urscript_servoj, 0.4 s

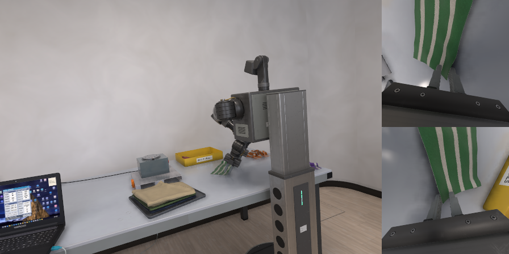R joints 84 19 -125 104 -30 -31 31, 512 -70 21, 35 31 -88, 66 59 47, 20. L joints 85 -22 -140 122 -80 -25 11, 336 125 22, 35 31 -88, -66 -59 -47, 20. Torso joints 765. Base. Camera -990 898 545, 92 -37 -12, -38 -92 -11
servoj([1.4590, 0.3235, -2.1903, 1.8166, -0.5255, -0.5447, 0.5458]) # right
rq_move(209) # right
servoj([1.4788, -0.3795, -2.4479, 2.1235, -1.3905, -0.4449, 0.1982]) # left
rq_move(209) # left
set_torso([0.765])
set_base([0.000, 0.000, 0.0000])

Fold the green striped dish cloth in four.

servoj([1.4824, 0.3451, -2.1848, 1.8692, -0.5473, -0.5596, 0.5675]) # right
servoj([1.4992, -0.4026, -2.4231, 2.1576, -1.4085, -0.4167, 0.2428]) # left
rq_move(210) # left
set_base([0.000, 0.000, -0.0004])
